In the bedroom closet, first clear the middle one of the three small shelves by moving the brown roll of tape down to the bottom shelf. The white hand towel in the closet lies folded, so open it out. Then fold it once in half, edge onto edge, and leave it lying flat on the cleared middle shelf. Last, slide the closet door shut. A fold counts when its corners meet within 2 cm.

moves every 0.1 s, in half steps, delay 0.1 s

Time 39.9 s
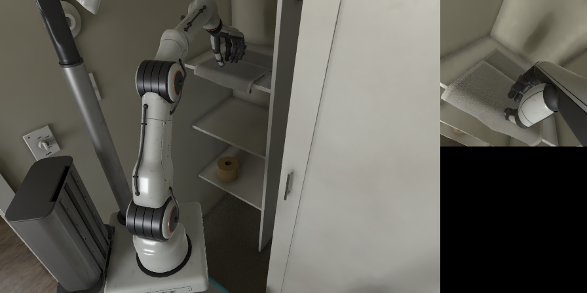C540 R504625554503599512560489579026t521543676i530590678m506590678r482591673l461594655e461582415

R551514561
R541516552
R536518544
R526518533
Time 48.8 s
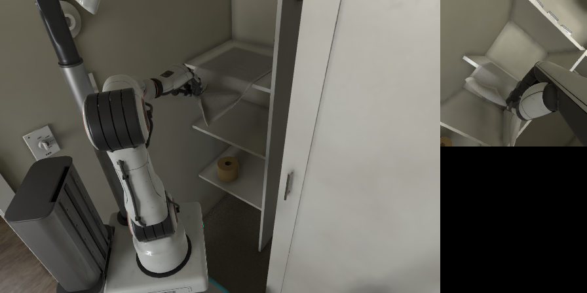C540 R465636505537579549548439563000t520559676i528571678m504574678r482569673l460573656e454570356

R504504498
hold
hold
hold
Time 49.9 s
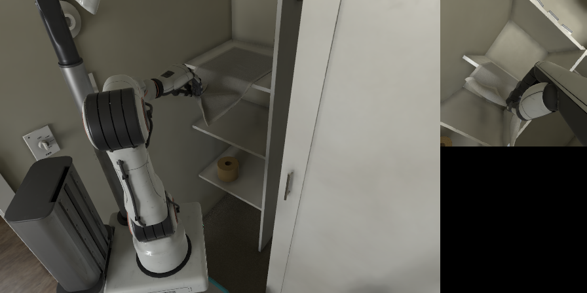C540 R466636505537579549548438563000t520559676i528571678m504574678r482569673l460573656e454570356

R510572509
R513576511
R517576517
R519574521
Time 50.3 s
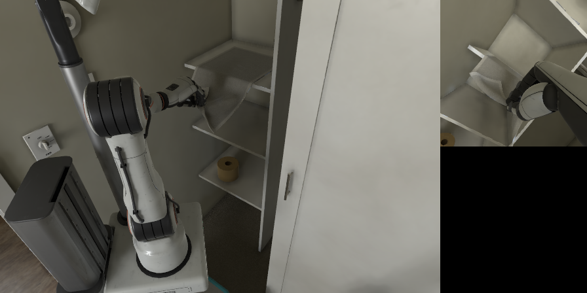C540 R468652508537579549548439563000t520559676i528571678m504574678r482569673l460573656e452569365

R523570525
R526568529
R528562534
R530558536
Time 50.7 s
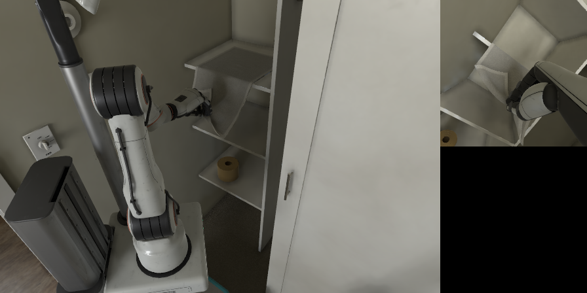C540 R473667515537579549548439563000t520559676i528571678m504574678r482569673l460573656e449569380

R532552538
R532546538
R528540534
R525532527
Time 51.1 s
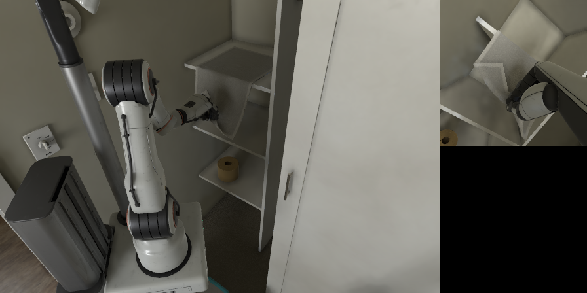C540 R480678523537579548548439563000t520559676i528571678m504574678r482569673l460573656e449572396

R515518515
hold
R500498498
hold
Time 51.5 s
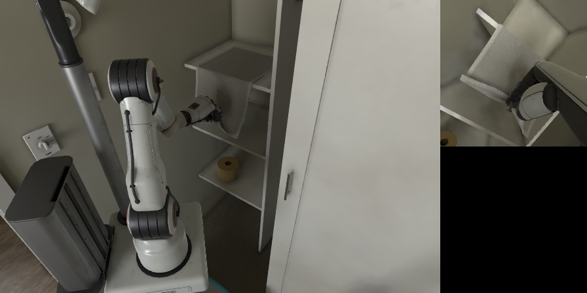C540 R482682526537579549548439563000t520559676i528571678m504574678r482569673l460573656e449575402

hold
hold
R500500500
hold
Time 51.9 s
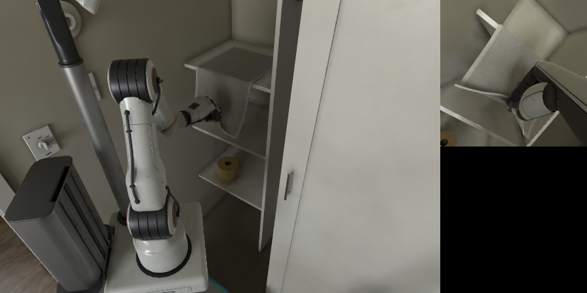C540 R482681526537579549548439563000t520559676i528571678m504574678r482569673l460573656e449575402

hold
R500500498
hold
hold
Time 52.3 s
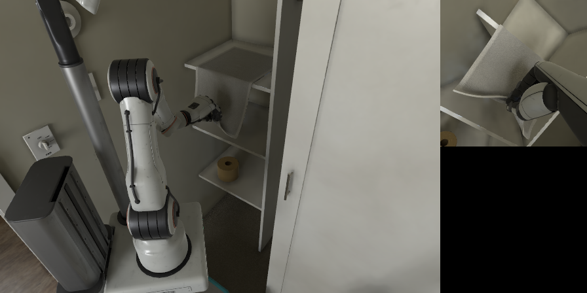C540 R482681527537579549548439563000t520559676i528571678m504574678r482569673l460573656e449575402

hold
hold
hold
hold
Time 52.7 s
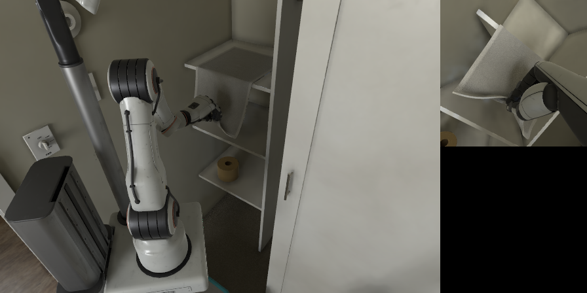C540 R482681527537579549548439563000t520559676i528571678m504574678r482569673l460573656e449575402

hold
hold
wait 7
R487478479
R472454460
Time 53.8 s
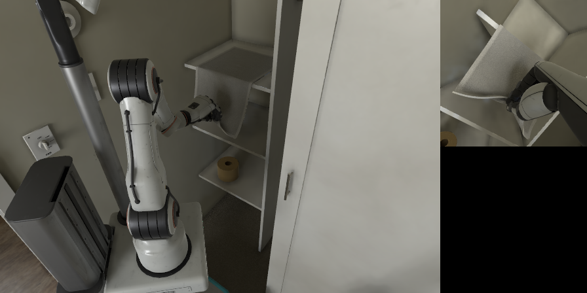C540 R482681527537579549548439563000t520559676i528571678m504574678r482569673l460573656e449575402

R465434448
R461428448
R465422450
R468416454
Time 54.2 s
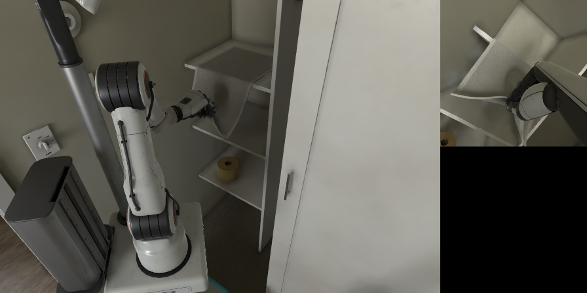C540 R475668517537579549547438563000t520559676i528571678m504574678r482569673l460573656e449570385

R472410460
R478408469
R487406489502500498500
R495410514504500496500
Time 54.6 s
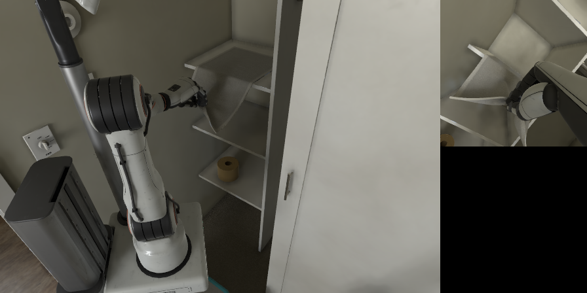C540 R468649509537579549548438563000t520559676i528571678m504574678r482569673l460573656e452569365

R507428546506500494500
R522448571510500493500
R534466584510500493500
R539476584
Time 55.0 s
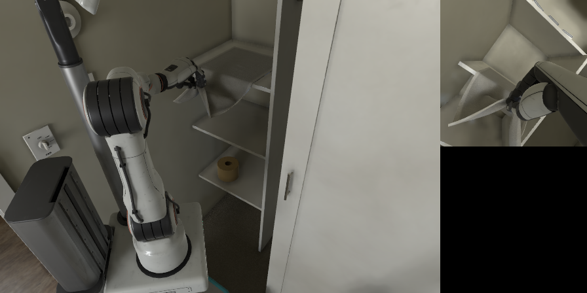C540 R470632518540575553545433560000t520559676i528571678m504574678r482569673l460573656e451569367

R546484583504500498500
R550490583
R550494583504500498500
R548494583
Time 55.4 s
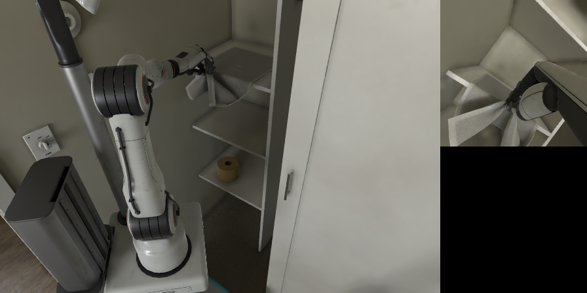C540 R479628537542573554544432559000t520559676i528571678m504574678r482569673l461573656e450570383

R542496570
R533498552
R519498527
hold
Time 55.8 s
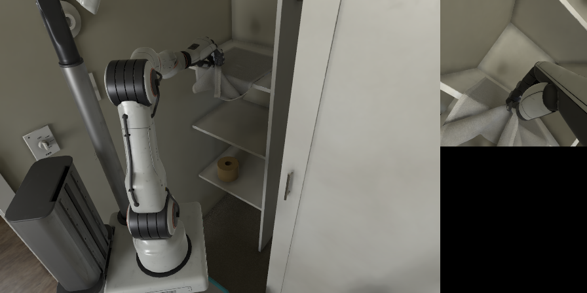C540 R488626553542573554544431558000t520559676i528571678m504574678r482569673l460573656e451573397

hold
hold
R502502498502500500500
hold
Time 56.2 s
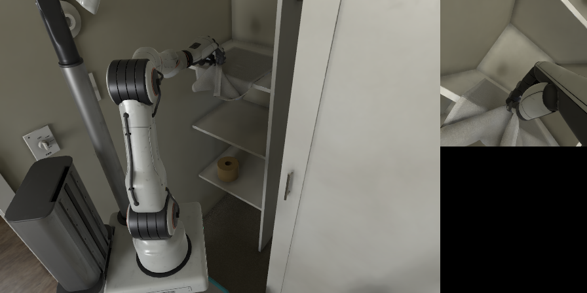C540 R489626554542572555543431557000t520559676i528571678m504574678r482569673l460573656e451573398

hold
R500502498
hold
hold
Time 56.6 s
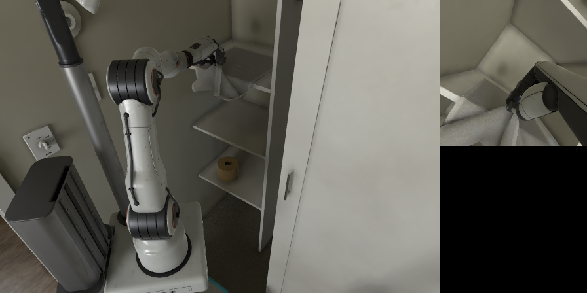C540 R489626554542572555543430557000t520559676i528571678m504574678r482569673l460573656e451573398

hold
hold
hold
hold
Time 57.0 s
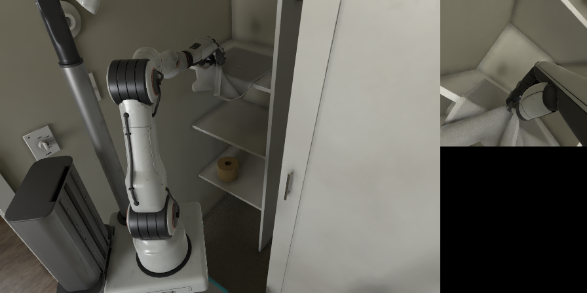C540 R489626554542572555543430557000t520559676i528571678m504574678r482569673l460573656e451573398

hold
hold
hold
hold
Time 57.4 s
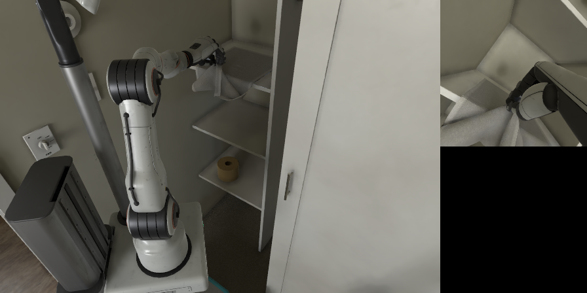C540 R489626554542572555543430557000t520559676i528571678m504574678r482569673l460573656e451573398

hold
hold
hold
hold
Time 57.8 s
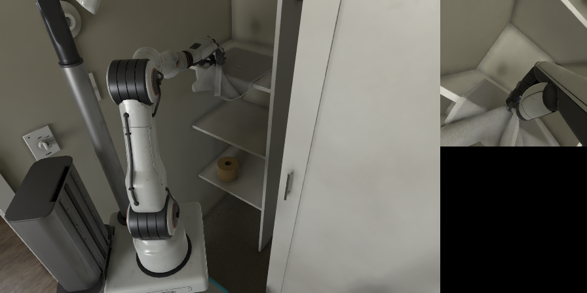C540 R489626554542572555543430557000t520559676i528571678m504574678r482569673l460573656e451573398

hold
hold
hold
R523502517
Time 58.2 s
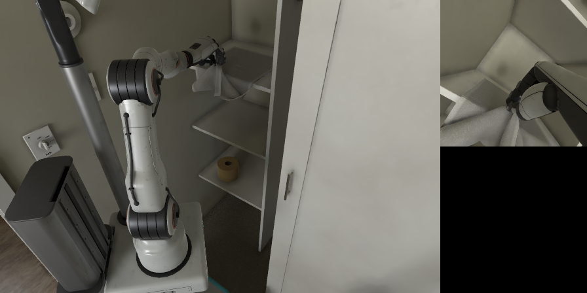C540 R489626554542572555543430557000t520559676i528571678m504574678r482569673l460573656e451573398

R546502541
R559504553
R563502555502500498500
R565500556
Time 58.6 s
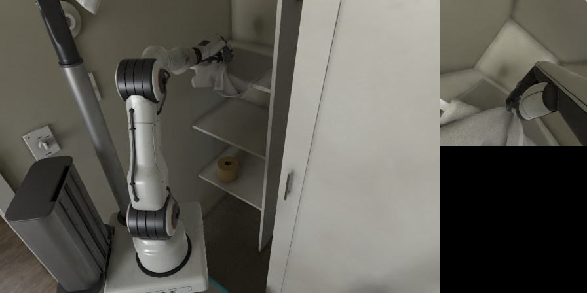C540 R498627563542572555544431557000t520559676i528571678m504574678r482569673l461573656e453576405

R567502558504500498500
R567504558
R567504556
R567504556
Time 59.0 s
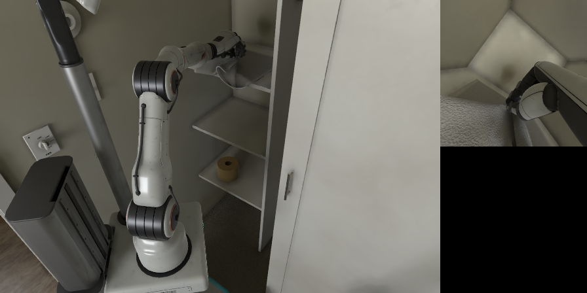C540 R513628577543572555543430557000t520559676i528571678m504574678r482569673l461573656e458583418

R567506556
R567508556
R567506554
R563508552
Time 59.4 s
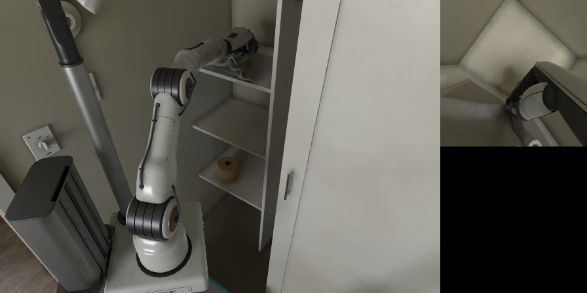C540 R528629589543572555543430557000t520559676i528571678m504574678r482569673l461573656e465593430

R556508547
R546510543
R536512536
R530514534
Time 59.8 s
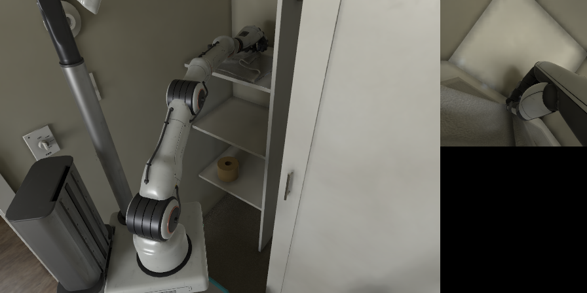C540 R538631598543572555543430557000t520559676i528571678m504574678r482569673l461573656e472608441

R527512527
R515508515
R504504504
hold
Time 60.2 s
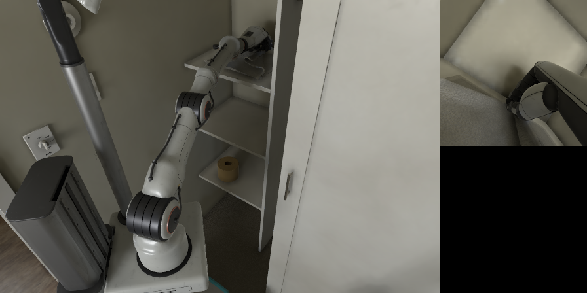C540 R544633605543571556543430557000t519559676i528571678m504574678r482569673l461573656e475623448

hold
hold
R496502494
R489488481498500504500
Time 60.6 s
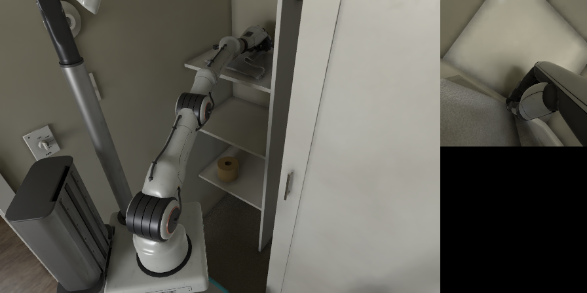C540 R544633605543571556543429556000t519559676i528571678m504574678r482569673l461573656e475624449

R480474467494500506500
R470474454492500506500
R467484450490500507500
R467496448490500507500
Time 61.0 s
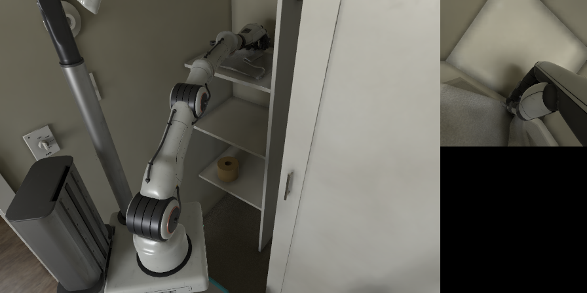C540 R540629598540575553545433559000t519559676i528571678m504574678r482569673l461573656e473612443

R467504448490500507500
R469506452492500508500
R472506458492500506500
R481504473
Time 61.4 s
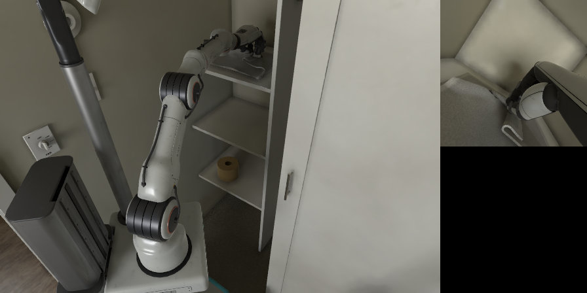C540 R533630588537579548548439563000t520559676i528571678m504574678r482569673l461573656e469599434

hold
hold
hold
hold
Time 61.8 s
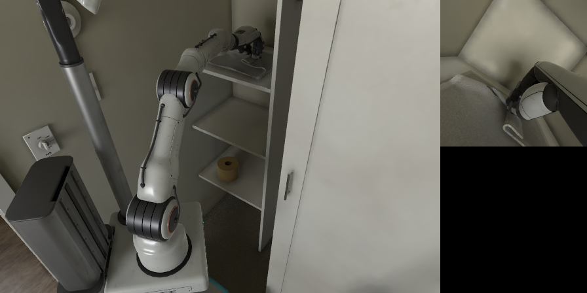C540 R531630587536581547549441564000t520559676i528571678m504574678r482570673l461573656e468596432

hold
hold
R496502494
hold
hold
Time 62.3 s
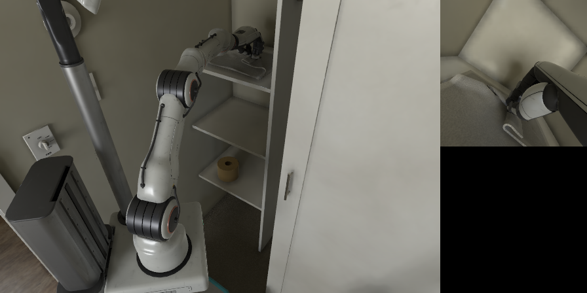C540 R531630586536581547549441564000t520559676i528571678m504574678r482570673l461573656e468596432

hold
R481490477494500504500
R462480454489500509500
R451472441487500511500
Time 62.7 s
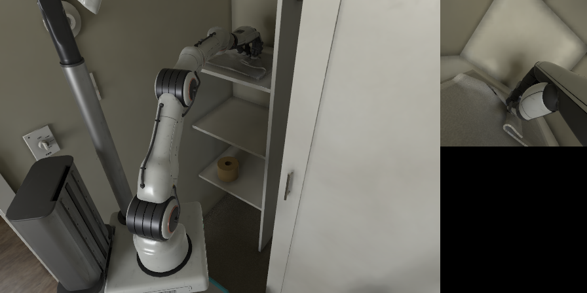C540 R529629583534583545550444566000t520559676i528571678m504574678r482570673l461573656e467595431

R451478437483500511500
R451488439483500511500
R451496437483500511500
R453506437485500511500
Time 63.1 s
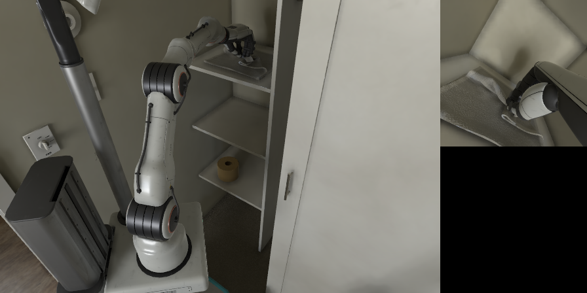C540 R518625570528589536554455571000t520559676i528571678m504574678r482570673l461573656e463585421

R455514439485500511500
R455522439485500511500
R457522442485500509500
R461520448488500507500
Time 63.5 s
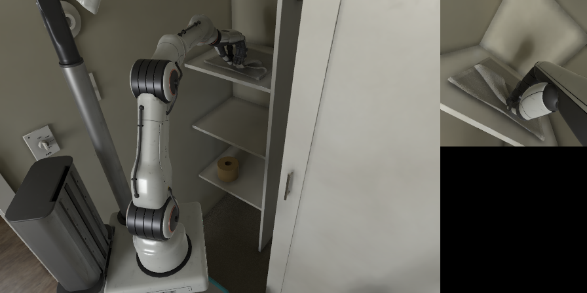C540 R508628557521594528557465574000t520559676i528571678m504574678r482570673l461573656e459579411

R468518454490500507500
R481512473
R495506490
hold
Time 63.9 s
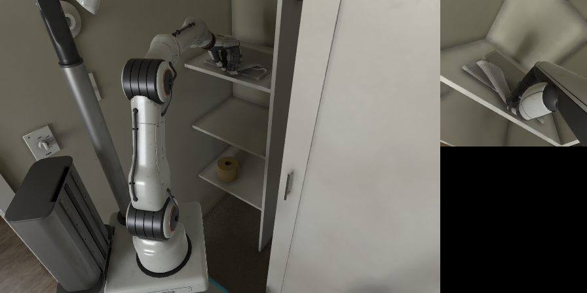C540 R502631549517596523558471576000t520559676i528571678m504574678r482570673l461573656e457576405

R500502498498500502500
hold
hold
hold
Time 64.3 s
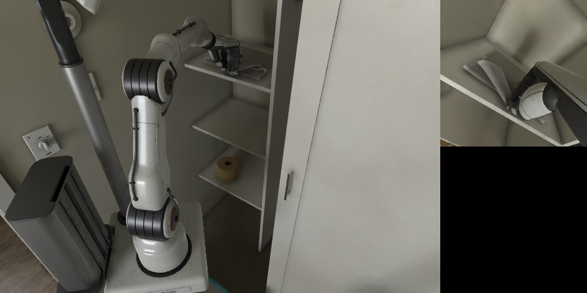C540 R502631550517596522558473576000t520559676i528571678m504574678r482570673l461573656e457576405

hold
R502502498
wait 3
Rt506531486i500482492m502491495r500502500l500502500
Rt504513494i501497497m501501497r500510500l500507500
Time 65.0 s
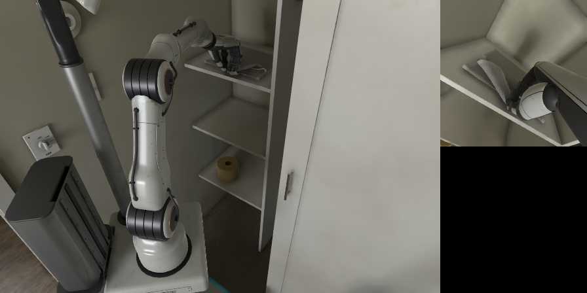C540 R502632550517596522558473576000t520559676i528571678m504574678r482570673l461573656e457576405

Rt502491500i501512501m501512499r500518501l499518501
Rt501483501i500513500m501514500r501513499l500514500
Rt501480502i500515500m501514501r501511499l499513499
Rt500489501i500510500m500506501r500506499l501506499
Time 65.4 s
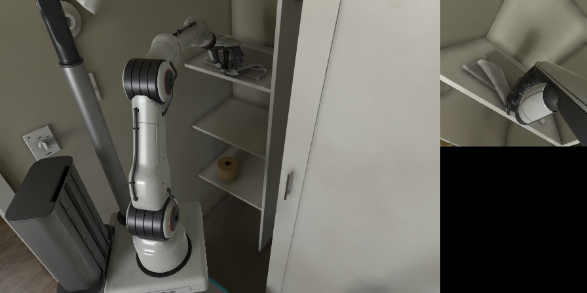C540 R502632550517596522558473576015t522549676i530582678m506587678r482585673l460588656e457576405

Rt500497500
hold
Rm500499500
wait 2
R498474494
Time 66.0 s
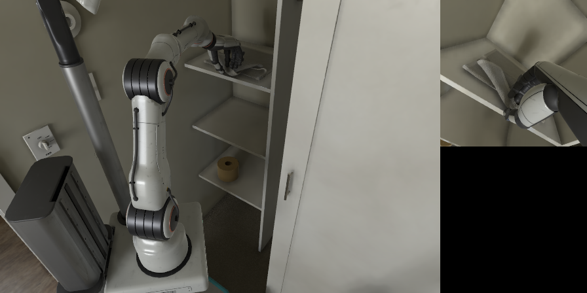C540 R502632550517596522558473576027t522542676i530589678m506590678r482591672l461593655e457576405

R494448498498498498500
R489444523492490496500
R487462553486484495500
R489480563486484493500
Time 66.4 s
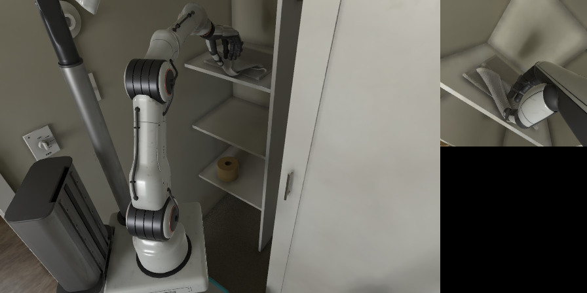C540 R500622553518597519554475580026t522542676i530589678m506590678r482591672l461593655e457577408

R491490558488484493500
R491494552490484493500
R492496542492488496500
R494498530494492498500
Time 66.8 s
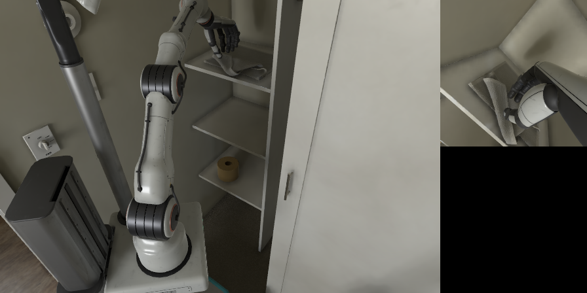C540 R499620566520597511543481588026t522542676i530589678m506590678r482591672l461593655e460589426

R497496520496494498500
R499496520498494498500
R497498520498494498500e507578562
R495504510498496498500e505570554
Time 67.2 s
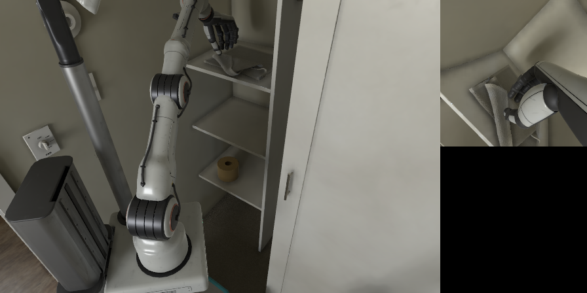C540 R498618571522597508539484591026t522542676i530589678m506590678r482591672l461593655e461601438

Re502540528
hold
R498502492
hold
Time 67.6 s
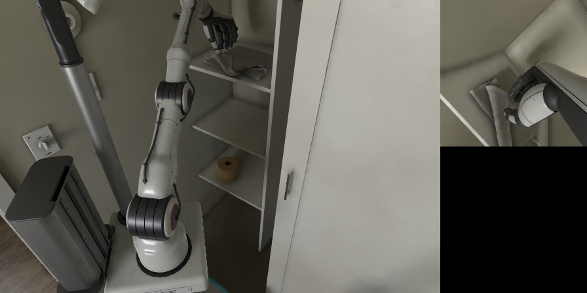C540 R498618573522597508538484591026t522542676i530589678m506590678r482591672l461593655e462610445

hold
R504512500498488494500e503478486
R508520504497476488500
R510522507497472488500
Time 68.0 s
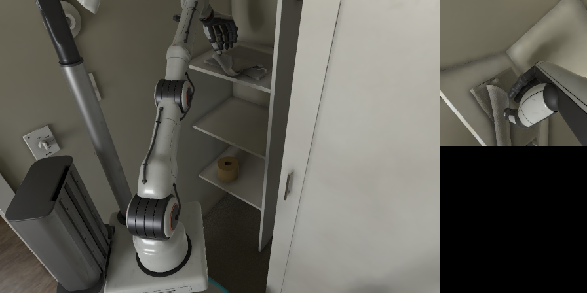C540 R498620574525597508531484594026t522542676i530589678m506590678r482591672l461593655e462608443

R507524510499472486500
R509528513499472486500
R511528511499474488500
R512532509500484492500
